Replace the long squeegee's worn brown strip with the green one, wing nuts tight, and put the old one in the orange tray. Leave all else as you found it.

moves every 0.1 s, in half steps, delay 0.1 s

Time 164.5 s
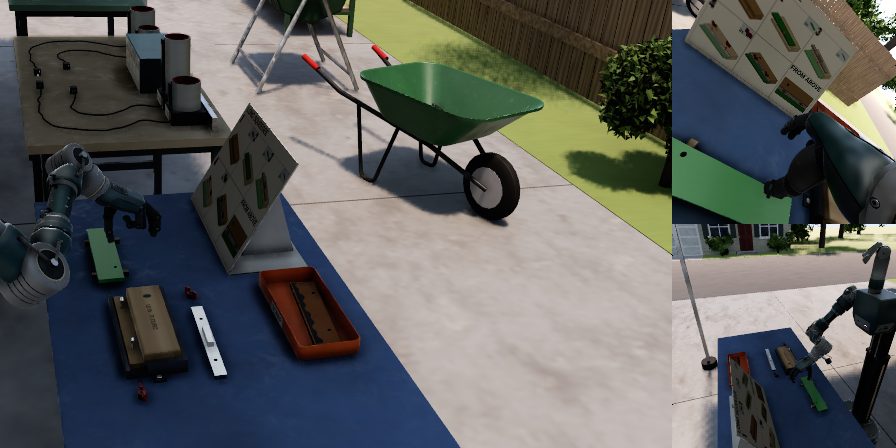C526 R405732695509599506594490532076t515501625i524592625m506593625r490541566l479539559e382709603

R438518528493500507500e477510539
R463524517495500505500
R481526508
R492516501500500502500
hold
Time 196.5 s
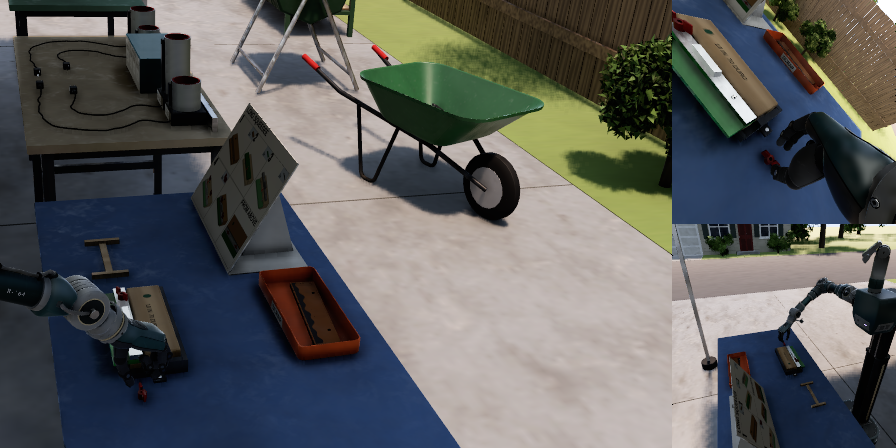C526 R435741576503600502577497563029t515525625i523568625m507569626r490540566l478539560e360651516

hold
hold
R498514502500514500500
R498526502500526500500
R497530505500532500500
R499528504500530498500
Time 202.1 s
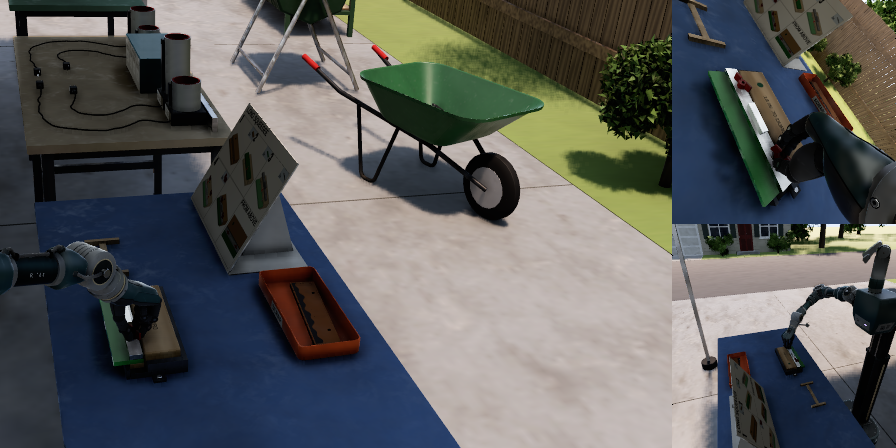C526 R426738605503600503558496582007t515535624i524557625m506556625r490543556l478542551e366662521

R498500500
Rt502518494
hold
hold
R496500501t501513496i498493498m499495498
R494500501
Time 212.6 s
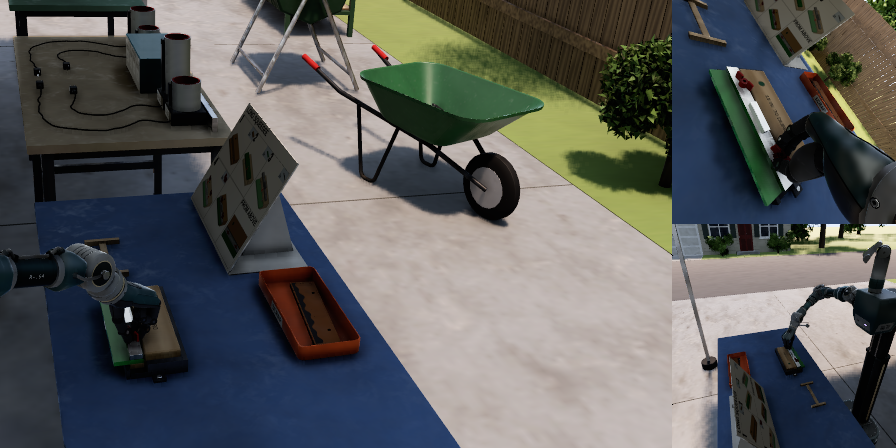C526 R426739605502600503558496581006t515535625i524557625m506555625r490543556l478542551e366663521

R496508503498538502500
R498506502500536502500
R498500502500524500500
R498496502t505519493i497491496
R498494502
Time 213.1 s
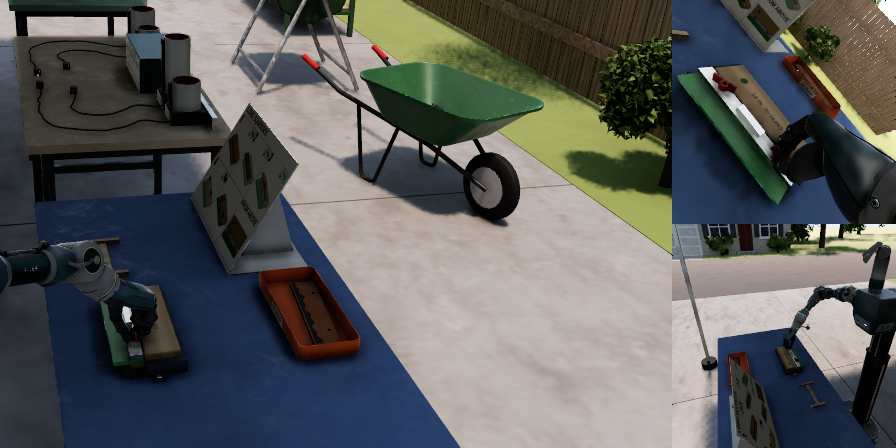C526 R426739605503600502577497563006t514535625i524557625m506556626r490543556l478542551e365665521

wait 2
Rt502510497i499495498m500498499
R498498502t499500500i500499500m500499500
Rt500499500i500501500m500501500
R498496502t500499500i500502500m500502500
R498496502t500499500i500502500m500503500
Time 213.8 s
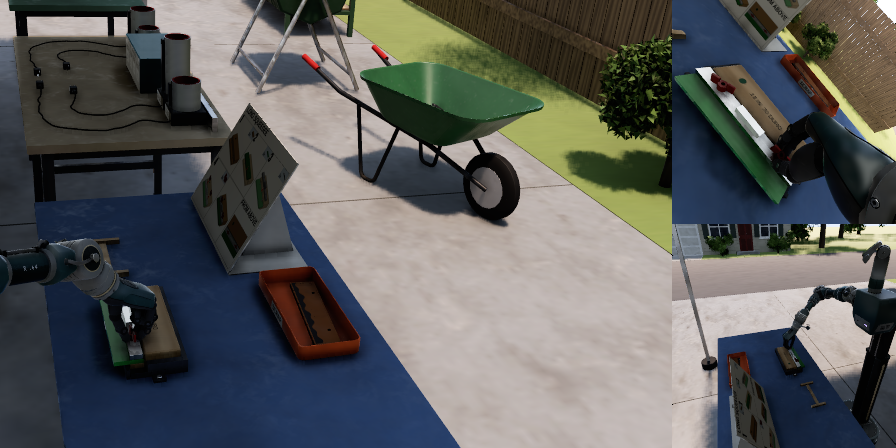C526 R426738605503600502578497563009t515533625i524558625m506556626r490543556l478542551e365665521

R498496502t500498500i500503500m500503500
R498496500t500493499i500508500m500510500r500498504l500499503
R496494501t500491499i500508500m500510500r500499503
R496482501t500495499r500498507l501498506
R498472502502502498500r500500504
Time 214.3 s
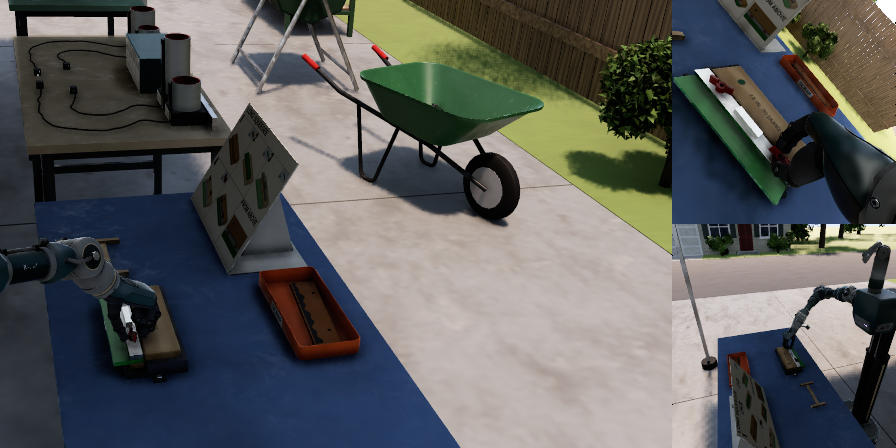C526 R426738605503600502578497563024t515526624i524566625m506566626r490542558l478541553e365664521

R500466502505508495500m500501499r500500504l500500503
R502468502510514490500r500500502l500500502
R504478501514518487500r500500502l500500502
R504490501515522485500
R506496501515522485500r500499501
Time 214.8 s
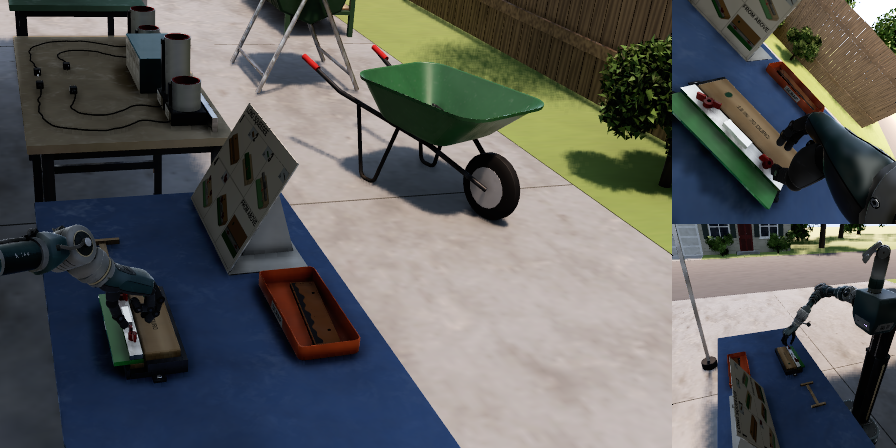C526 R427730605509599508583488555029t515525624i524568625m506569625r490541564l478539558e363660519

R507496503515522485500r500499501l501500501
R507496503515524483500e496504499
R505496503515522483500r500500501
R503496504510512490500r500500501
R498498502504504497500
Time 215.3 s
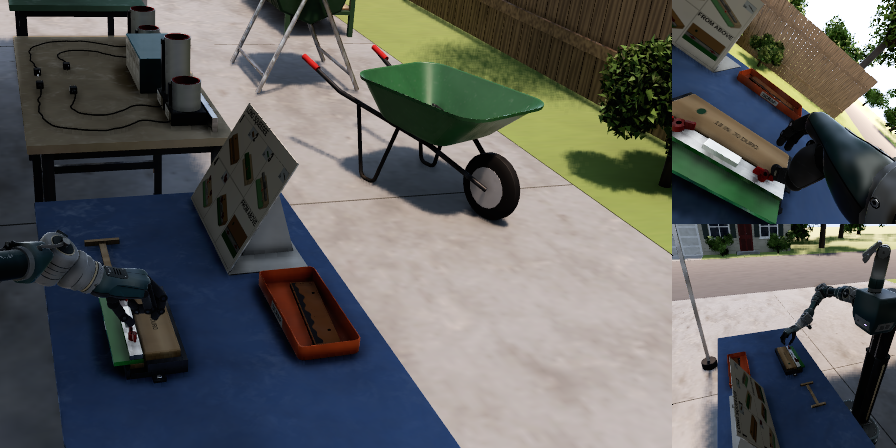C526 R430729606527595518589469533029t515525624i524568625m506569625r490540566l479539560e362662519

hold
hold
Rt505502501i501504501m500500501
Rt527514498i502523500m501514504r500499505l500499501
Rt547534486i503550491m500539503r498509534l499500516
Rt547552469i502560479m499569487r493551554l492520539
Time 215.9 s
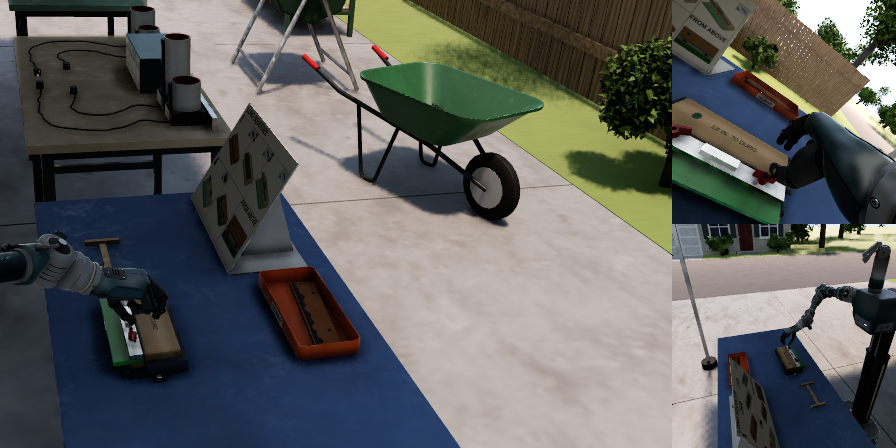C526 R430729606528594519589467531031t523528625i525575626m506572627r490540567l479539560e361662519

Rt522560457i501547476m498565477r493595532l483563537
Rt496549461i500527480m498540479r494590502l479578512
Rt486530476r499557478l486559491
Rt493510492i499501500m500502498l496523488
Rt497495505i493478518m499478514r500499501
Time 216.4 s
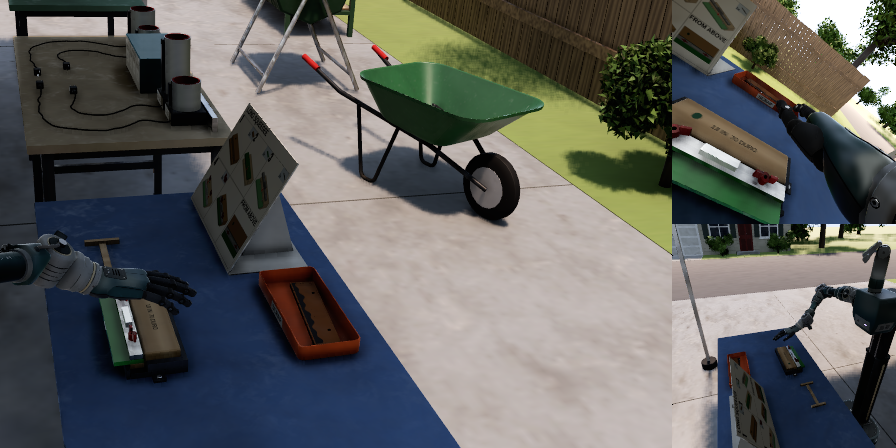C526 R430729606528594519589467531029t562600576i527640600m504648608r482637606l459612595e361662519

Rt494479513i490445529m499431515r502451520l503479511
Rt483465513i492420522m501403482r506409500l512440506
Rt471456503i497431507m503422454r507410462l517428481
Rt471461494i500461498m503464454r505448446l514446459
Rm501493477r502486463
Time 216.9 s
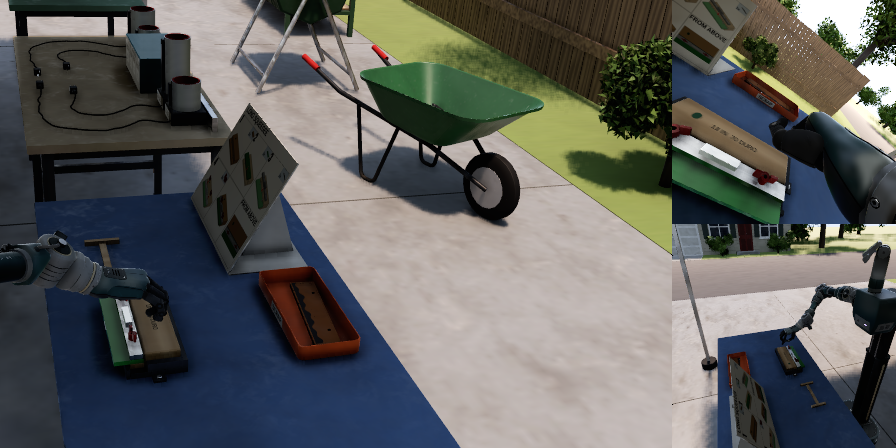C526 R430729606528594519589467531000t543571588i516564628m505551598r488554603l468558598e361662519

Rt490490495i500498499m500499493l504497483
Rt494496497i500499500l501500495
R498506502l500501497
R500520500t499499498
R500532500
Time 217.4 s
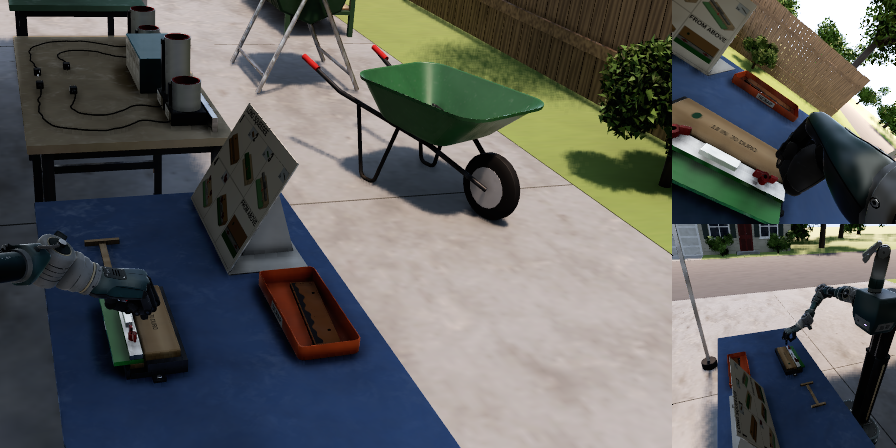C526 R430729606528594519589467531000t523545582i517548625m506543575r490540567l478538561e361663519

R498538500t498500498
R498534500502500498500
R498528500t499500500
R495520495
R493510485
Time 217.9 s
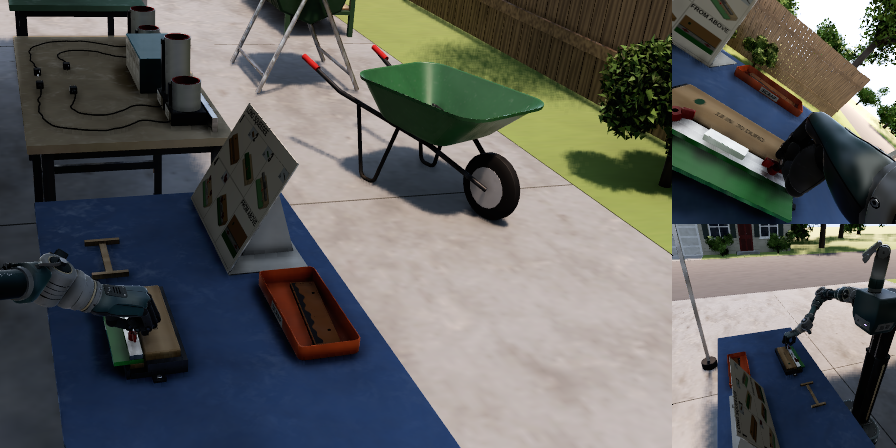C526 R431738606529594520589466531000t521544580i517548625m506543575r490540567l478539560e361668520

R490502478
R487498476
R481498483
R475498488
R471500495
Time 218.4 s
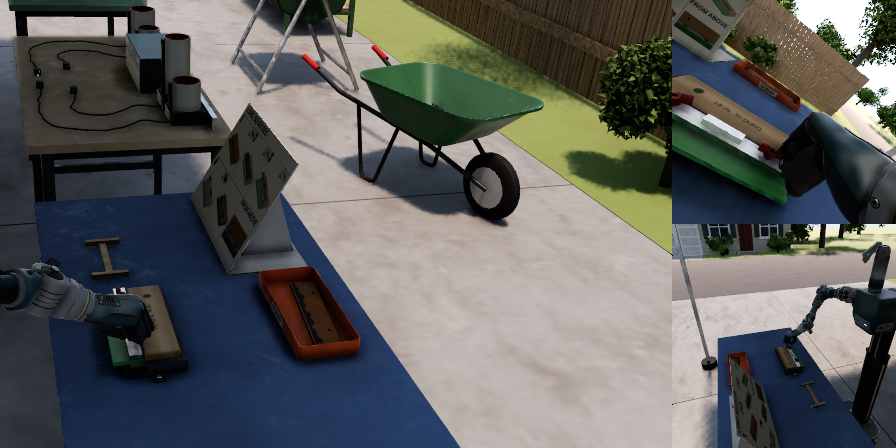C526 R428740601529594520589466531000t521544580i517550625m506543575r490540567l478539560e359664518

R470500504
R474498513
R477498521i501496499
R481500528
R488500535i501495498
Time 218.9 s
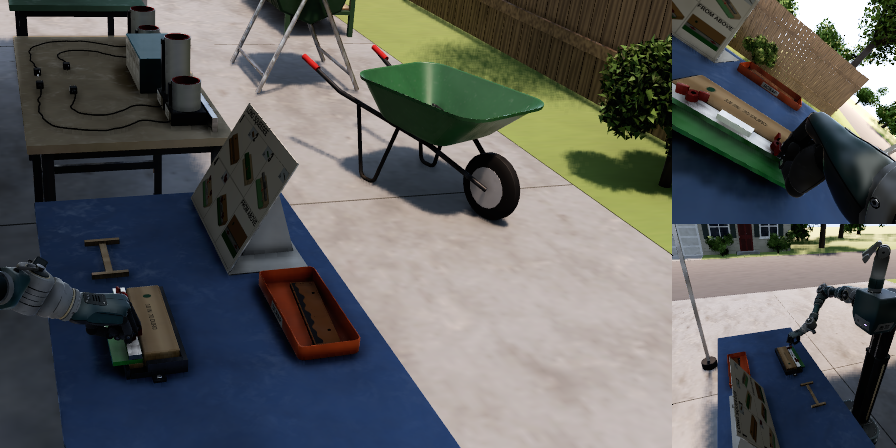C526 R422740601529594519589466531000t521544580i517550625m506543575r490540567l478539560e358663517

R497498537
R508498531500500500500
R519498523
R523500516i499503502
R526498507i499504502
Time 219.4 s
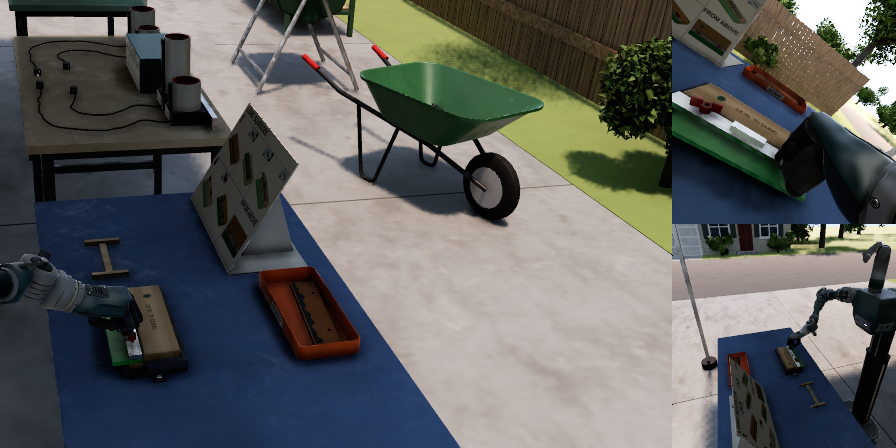C526 R423740608529594520589466531000t521544580i518543622m506543575r490540567l478539560e359670520

R526500499
R525498491i499505502
R521500482
R514498475i499504501
R507500470i499504501
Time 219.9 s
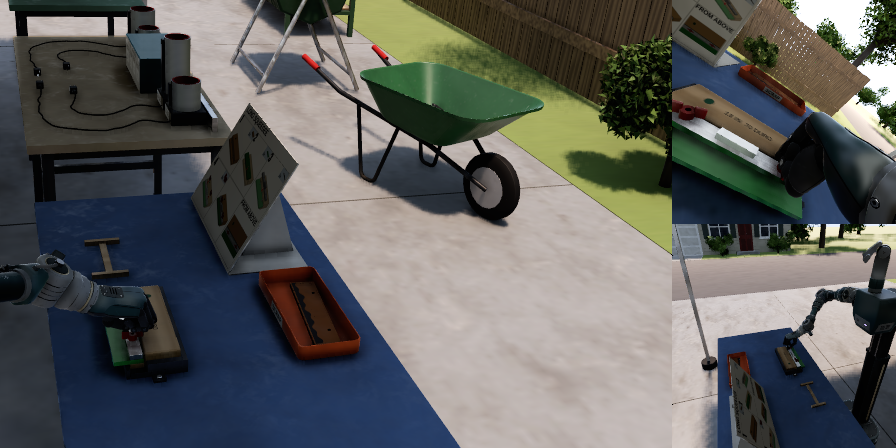C526 R429739608528594520589466531000t521544580i518545624m506543575r490540567l478539560e361671521

R502502467i499504501
R490502471i499504501
R479500477i499505501
R471500487
R471500495i499504501
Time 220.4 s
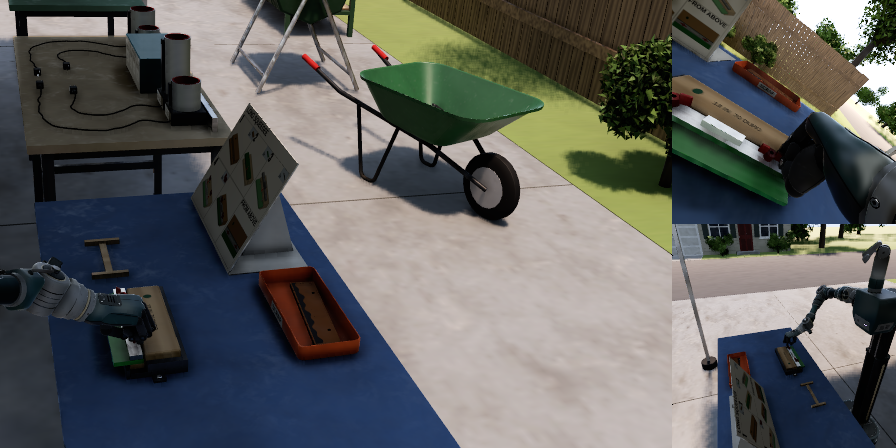C526 R429740601529594520589466530000t521544580i517548625m506543575r490540567l478539560e359664518

R470500504
R472500512
R475500521i500501500
R481500528i500499500
R488500533
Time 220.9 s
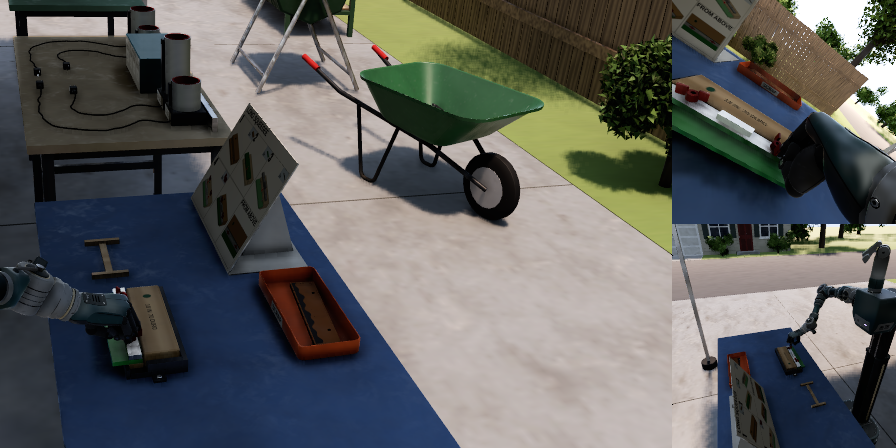C526 R422740601529594519589466530000t521544580i517551625m506543575r490540567l478539560e357663517

R497498537i500501500
R508498533i500501500
R519498525i500501500
R523500516i499503501
R526498507i499505502
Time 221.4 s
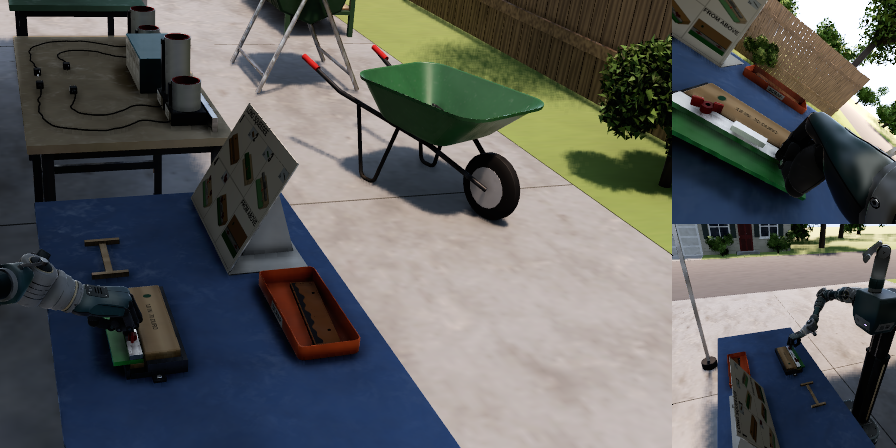C526 R423740608529594520589466531000t521544580i518546624m506543575r490540567l478539560e359670520

R526498499i499505502
R525498491i499503501
R521500482i500501500
R514500477
R505500473i500499500
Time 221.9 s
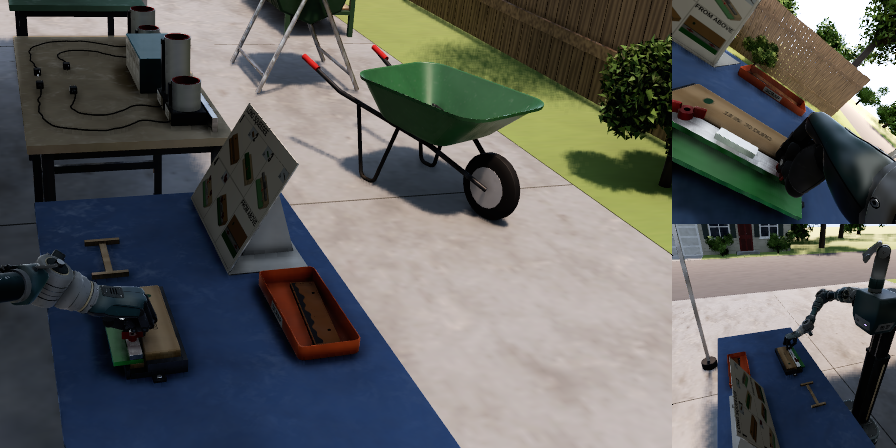C526 R429739607529594520589466531000t521544580i517548624m506543575r490540567l478539560e360671521

R497502472i500501501
R489500474i500499500
R480500479i500500499
R473500487
R471500495
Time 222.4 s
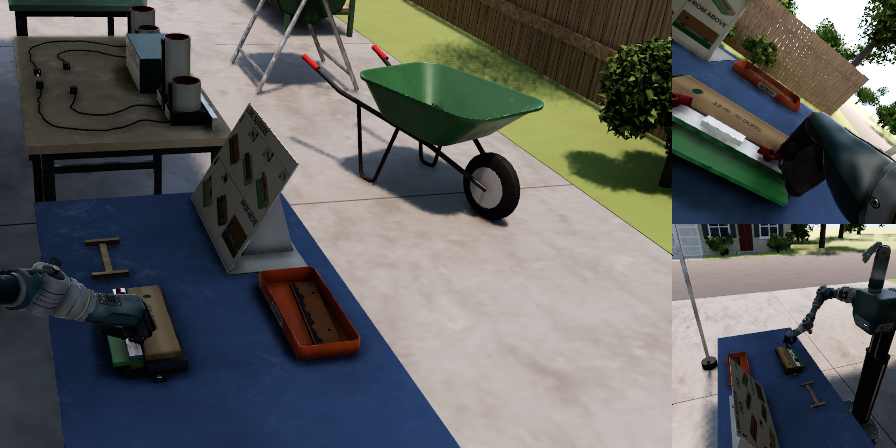C526 R429740601529594520589466531000t521544580i517549625m506543575r490540567l478539560e358665518

R470500504i500501500
R472500512
R475500519
R481498526
R490498531i499503501
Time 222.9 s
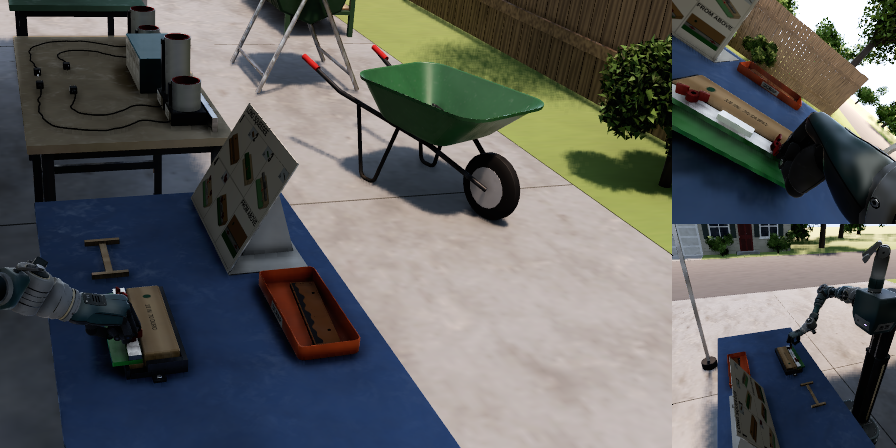C526 R422740601529594520589466530000t521544580i517548624m506543575r490540567l478539560e357664517

R498498533
R508498531i499503501
R511498524
Ri499503501
hold
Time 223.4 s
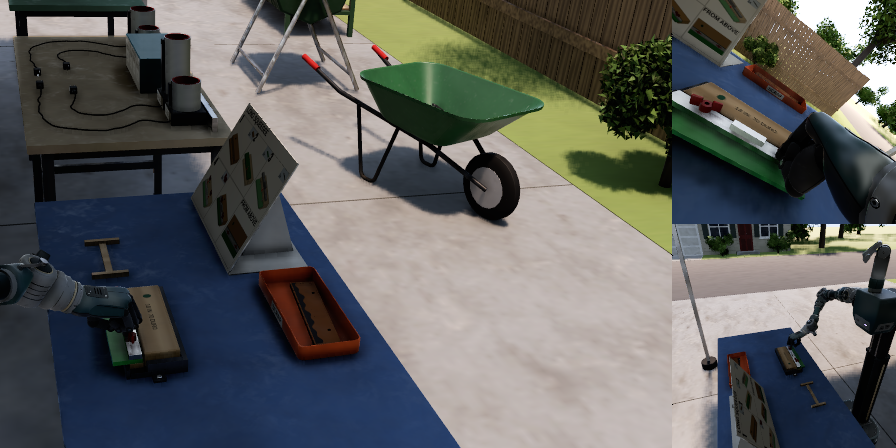C526 R422740608528594520589467531000t521544580i517547624m506543575r490540567l478539560e358670519

R500500502i499504501
hold
R505500503
R516498507i499505501e511500504
R524498508i499505502
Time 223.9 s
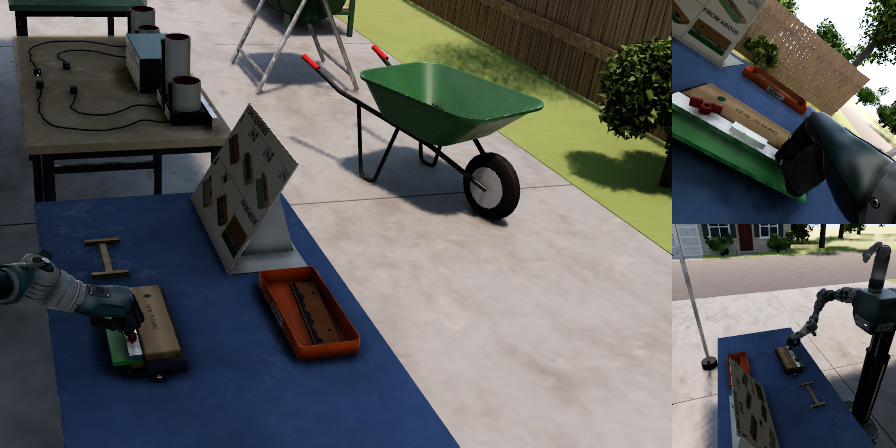C526 R423740608529594520589466531000t521544580i518546624m506543575r490540567l478539560e358671520

R529498503
R525498493i499506502
R519498484i499506502
R512500477i499504501
R505500475
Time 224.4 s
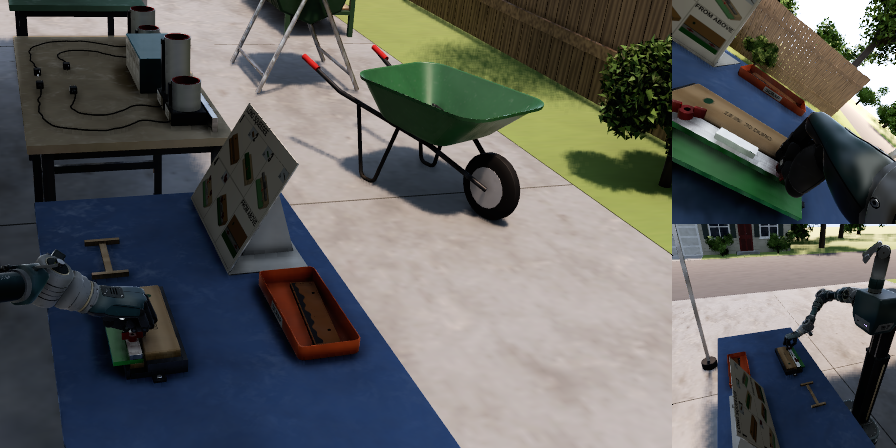C526 R429740607529594520589466531000t521544580i517549625m506543575r490540567l478539560e361671521

R497500474i499502500
R489500476i500501500
R480498481i500499500
R473498489i500498500
R473498495i500497499
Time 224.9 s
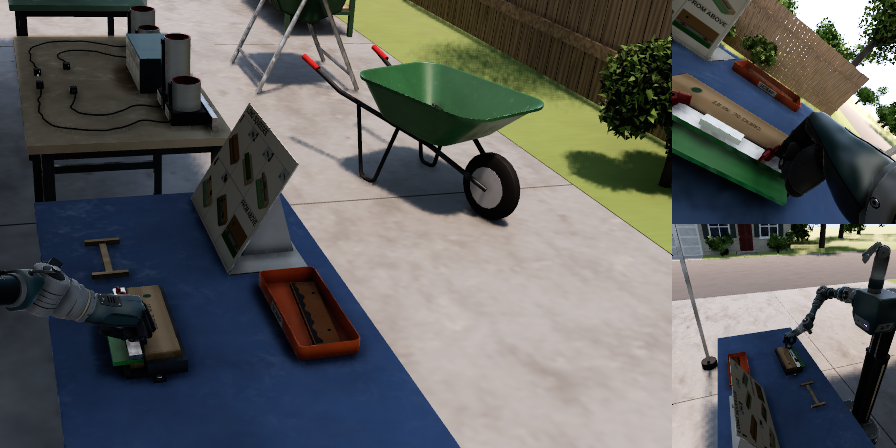C526 R429740601529594520589466531000t521544580i516554626m506543575r490540567l478539560e359665518

R472498503i501495499
R474500511i501496499
R477500519
R484500523
R491500526
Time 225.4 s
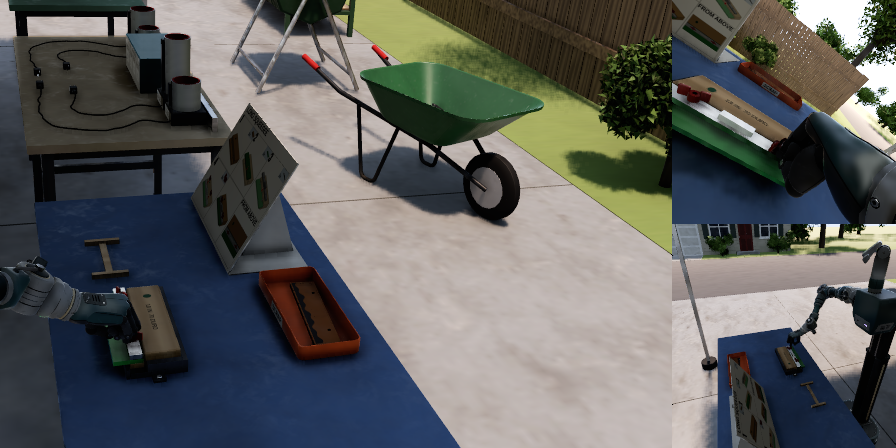C526 R422740602529594520589466531000t521544580i517549625m506543575r490540567l478539560e358664517

R497498529
R504498530
R515498526
R522500518i499503501
R525498512
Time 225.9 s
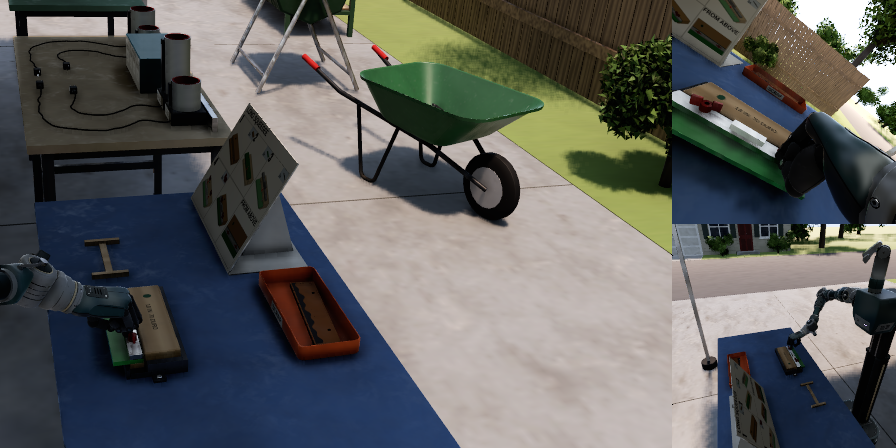C526 R423740608529594520589466531000t521544580i518546624m506543575r490540567l478539560e359670520

R527498501i499505502
R525498491
R521500484i499505502
R514498479
R507498474i499504501
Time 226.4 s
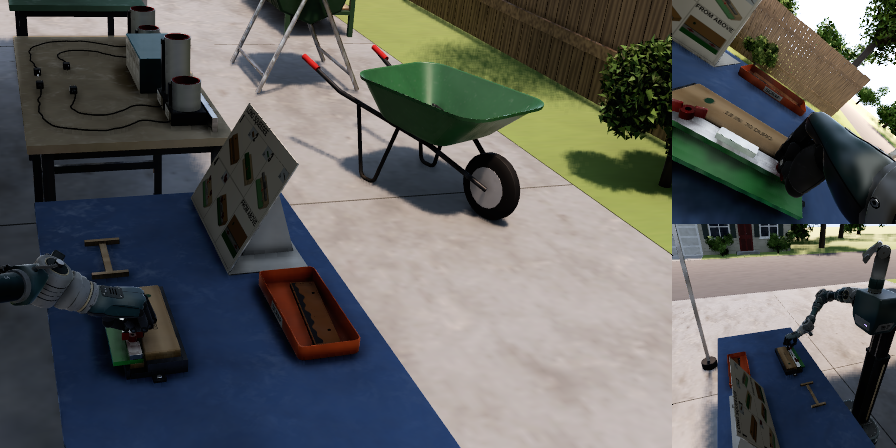C526 R429740608529594520589466531000t521544580i517547624m506543575r490540567l478539560e360671521

R499500472
R489500474
R480500479i500497499
R473500487i501494498
R471498495i500496499
